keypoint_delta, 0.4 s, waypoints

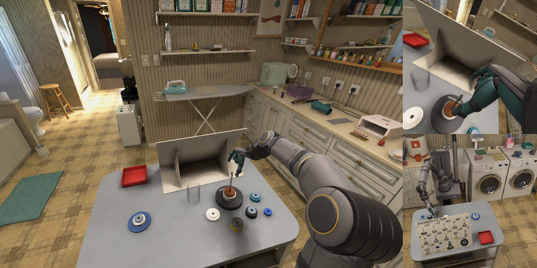R 127 484 554, -33 94 -8, -21 0 98, 52, tips 13 -4 103, 12 84 104, 5 36 62. Base. Camera 1537, 0 51 86, 100 0 0

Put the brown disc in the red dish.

R500503500501500493498500506t500498500i500502500m500500500
